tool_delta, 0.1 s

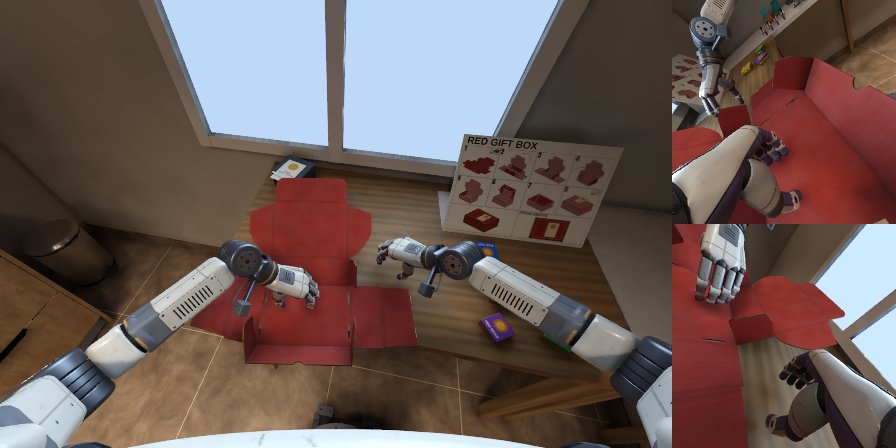R 154 676 409, -16 98 14, -73 -21 65, 51, tips 15 14 125, 21 80 126, 4 80 125, -13 80 122, -27 83 109. L -106 689 309, -5 100 1, -100 -5 -1, 51, tips 15 -14 124, 21 -81 126, 4 -80 126, -12 -80 121, -27 -82 109. Base. Head 0 50. Camera 708, 0 76 64, 100 0 0

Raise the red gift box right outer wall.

R505493511500500500499t501500500i500500500m500500500r500500500l500500500 L501501509497501500505t499500500i500491501m500499500r500500500l500500500 B500500500
